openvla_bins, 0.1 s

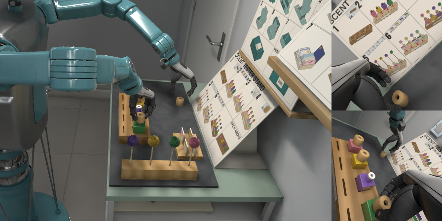R -87 17 1132, -14 85 51, 73 -26 63, 24, tips 15 27 124, 23 66 125, 7 66 125. L 67 -78 1393, -13 84 52, -98 -5 -17, 51, tips 15 -14 124, 24 -80 125, 7 -80 125. Base. Camera 715, 13 -85 -52

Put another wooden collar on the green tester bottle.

128 128 127 123 161 148 26 128 128 128 128 128 128 128 128 128 128 128 128 128 128 128 135 128 128 128 128 128 128 128 128 128 128 128 128
